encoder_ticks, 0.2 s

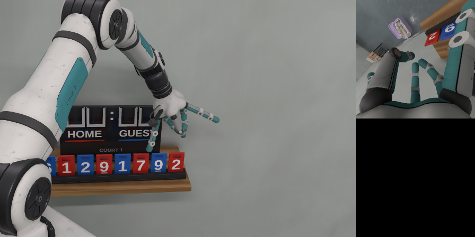R joints -19 51 76 -34 43 -4, 763 135 193, 35 -29 -89, 69 72 4, 14, tips 0 -17 145, 109 -36 132, 9 11 145, -9 11 145, -110 -36 132. Torso joints 789. Base. Camera -264 -520 892, 74 48 -47, 58 -81 9
1837,2625,2914,1657,2539,2007,14,0,-17,145,109,-36,132,9,11,145,-9,11,145,-110,-36,132,789,0,0,2048

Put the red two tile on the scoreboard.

1837,2624,2917,1654,2536,2010,19,0,-18,146,113,-37,128,11,14,147,-11,14,147,-113,-37,129,789,0,0,2048
